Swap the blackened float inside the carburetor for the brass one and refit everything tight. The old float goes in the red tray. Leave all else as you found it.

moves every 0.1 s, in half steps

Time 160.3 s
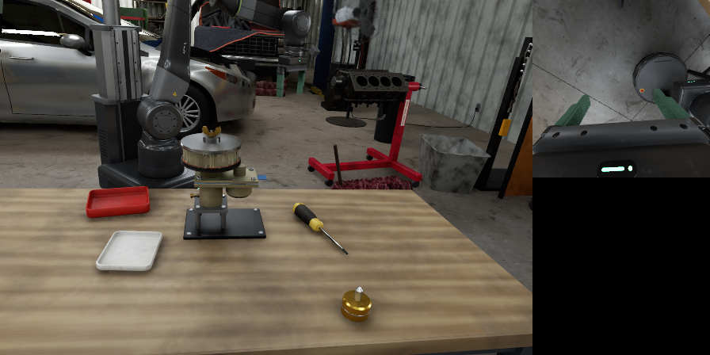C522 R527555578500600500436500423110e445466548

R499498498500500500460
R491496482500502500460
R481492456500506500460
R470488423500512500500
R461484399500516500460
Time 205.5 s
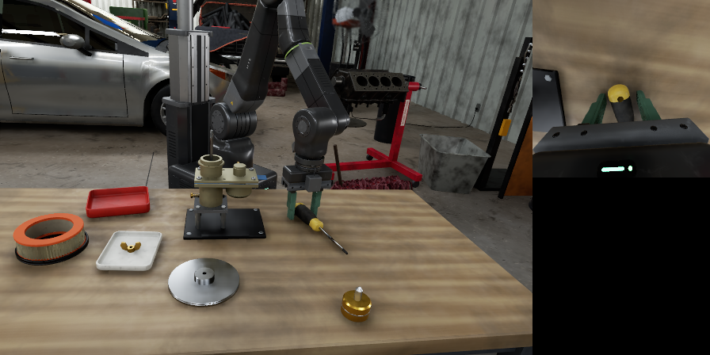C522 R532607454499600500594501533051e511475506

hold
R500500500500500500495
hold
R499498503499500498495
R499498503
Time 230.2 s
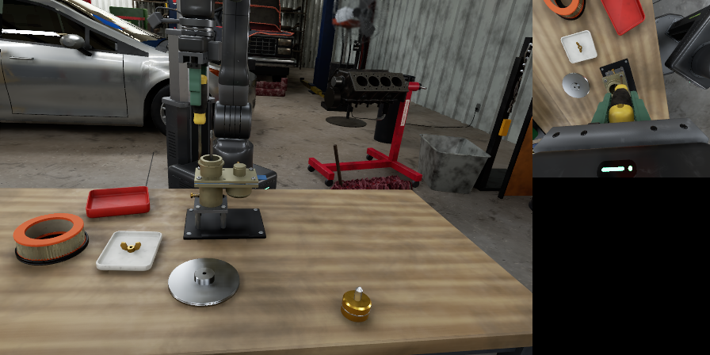C522 R469539445500600499499501600031e481463536

R502504499500384500500
R501504497503382501500
R502504499503382501500
R502504499500384500500
R503504501500384500500
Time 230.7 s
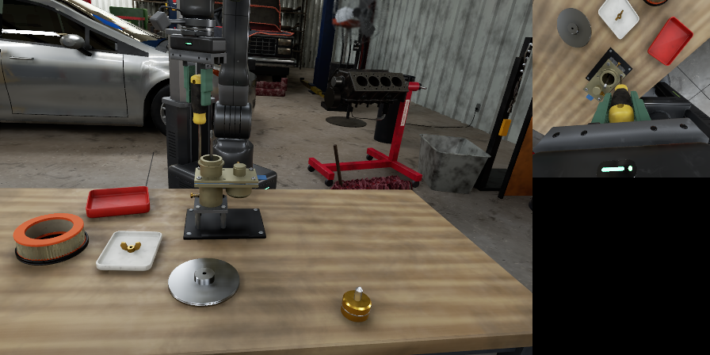C522 R469539444501600499412501548031e481464535

R503504501501382502500
R503504501501382502500
R503504501501382502500
R503504501501382502500
R503504501501382502500
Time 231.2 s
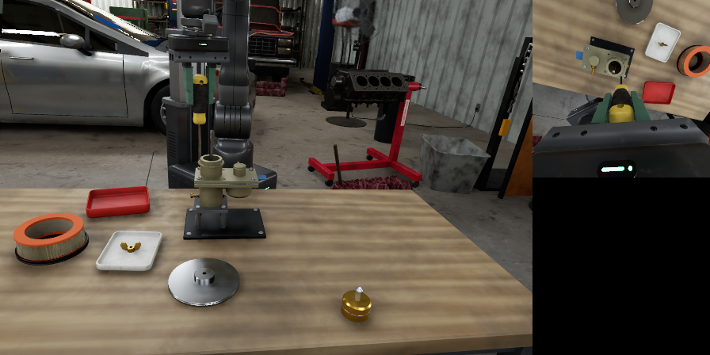C522 R470539444501600500416500445031e481464534

R501504502501382502500
R501504502501382502500
R502504504501384502500
R502504504499384503500
R502504504499382503500
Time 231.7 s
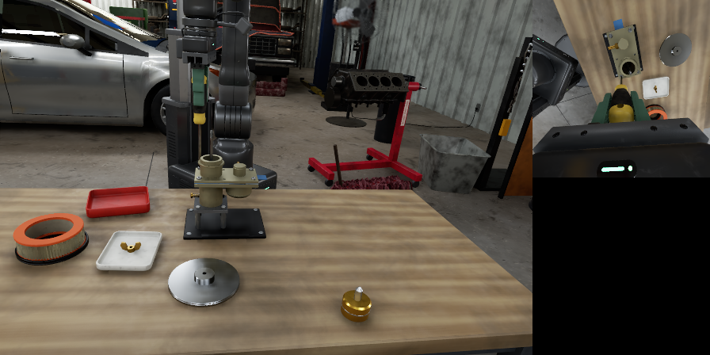C522 R471539444500600500497500400031e481464535

R499504503501382502500
R499504503501382502500
R499504503498382501500
R499504503498382501500
R499502503498390501500
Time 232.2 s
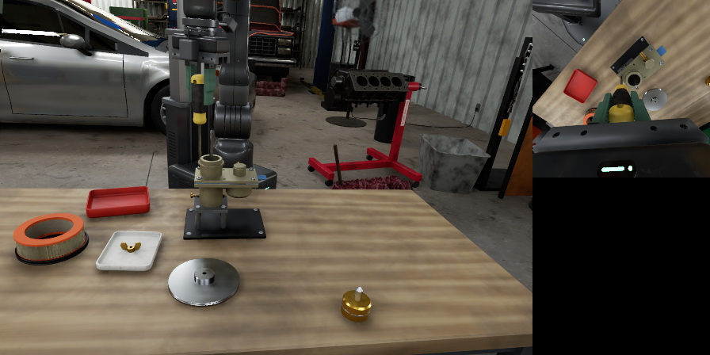C522 R470539445500600500591500459031e481464535

R501496502498430501500
R500490500500480500500
R502490499500542500500
R502494499500590500500
R503498501500610500500
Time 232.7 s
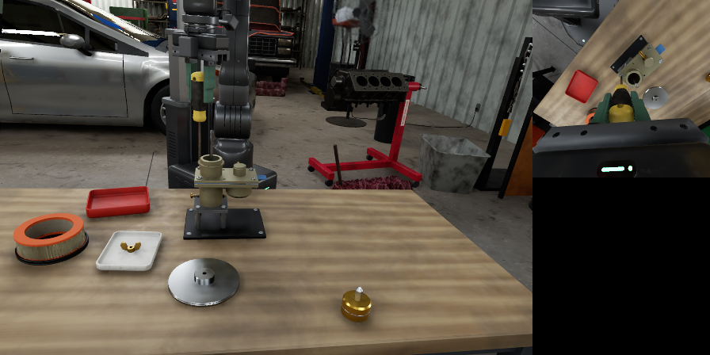C522 R470537445500600500579500438031e481464536

R502498499500614500500
R502500499501614502500
R502500499501616502500
R499498498500616500500
R499498498500614500500
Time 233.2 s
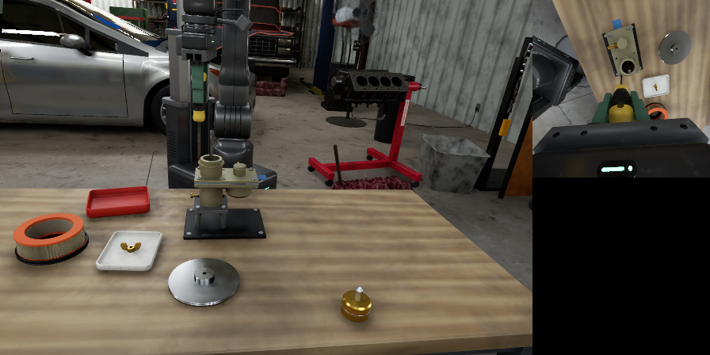C522 R470537444500600501494500400031e481464535

R500500500500614500500
R500500500500616500500
R498498501500616500500
R498498501500616500500
R499500503500614500500
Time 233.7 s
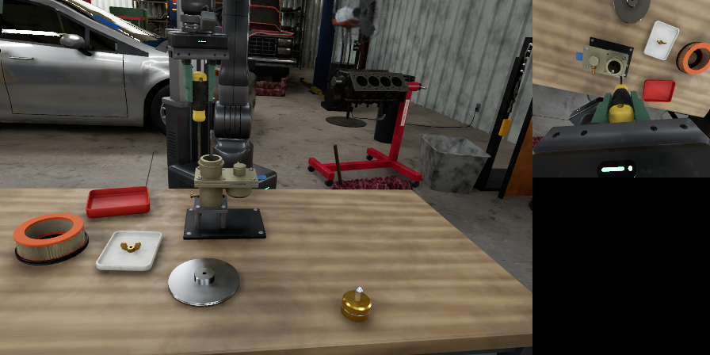C522 R470537444500600501406501467031e481464534

R499500503500614500500
R499498503500616500500
R499498503500616500500
R497498504500614500500
R499498503500614500500
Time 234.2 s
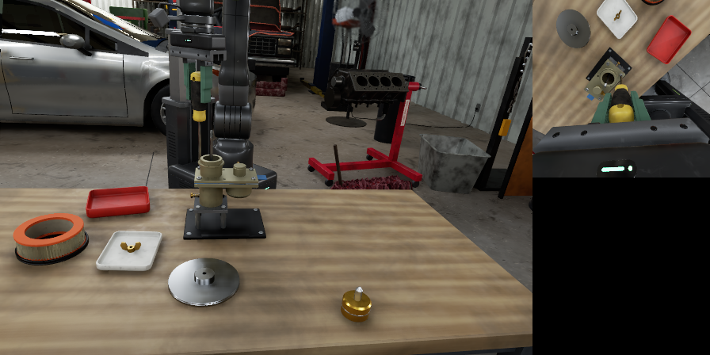C522 R469537444501600500419501558031e481464535

R500498504500616500500
R502500504500616500500
R502500504500616500500
R502500504500608500500
R502504504500568500500
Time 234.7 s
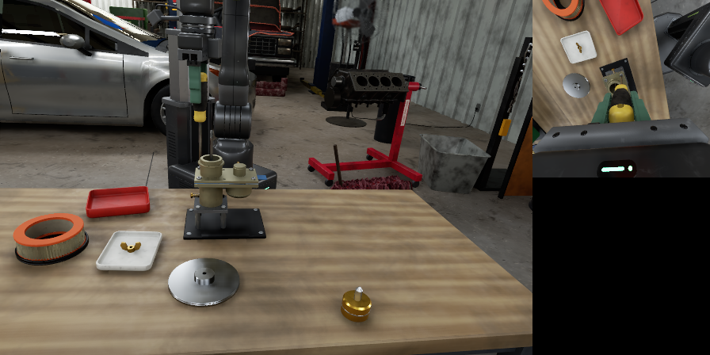C522 R469538445501600500517500598031e481464535

R502510504
R501508502
R501504502500500500500
hold
hold
R501504502500452500500
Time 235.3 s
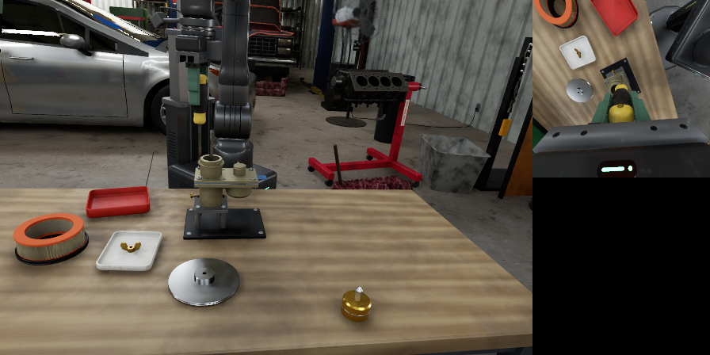C522 R469539445500600499522501598031e481463536

R500504500500404500500
R502504499500384500500
R502504499503384501500
R502504499503384501500
R502504499502382499500
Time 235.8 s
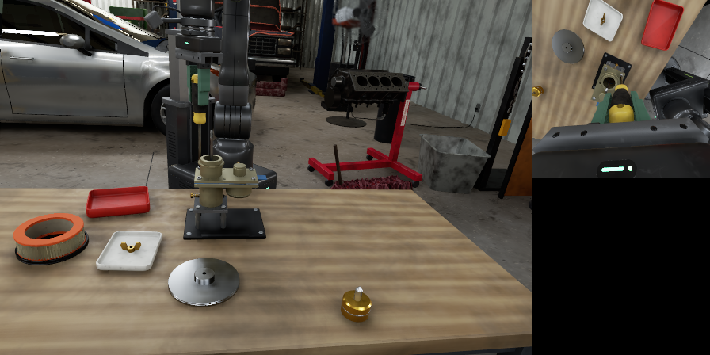C522 R469539444501600499432501573031e481464535

R502504499500382500500
R503504501501382502500
R503504501501382502500
R503504501501384502500
R503504501501384502500
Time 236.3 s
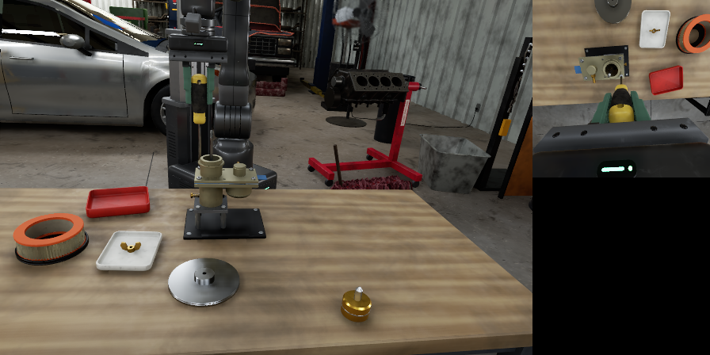C522 R470539444501600500403501475031e481464534

R503504501501382502500
R501504502501382502500
R501504502501382502500
R502504504501382502500
R502504504499382503500
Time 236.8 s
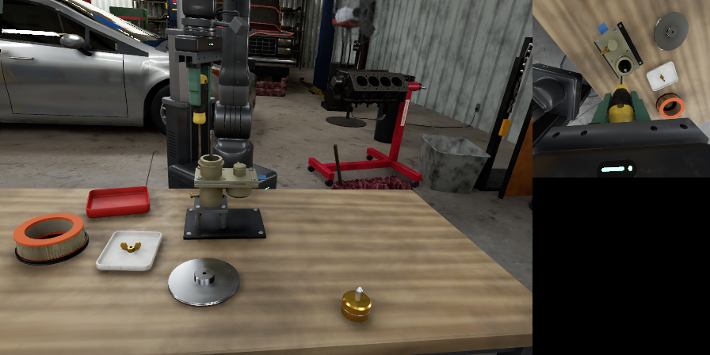C522 R470538444500600501476501403031e481464534

R500504504498384501500
R499504503500384500500
R499504503501382502500
R501504502499382503500
R499504503498382501500
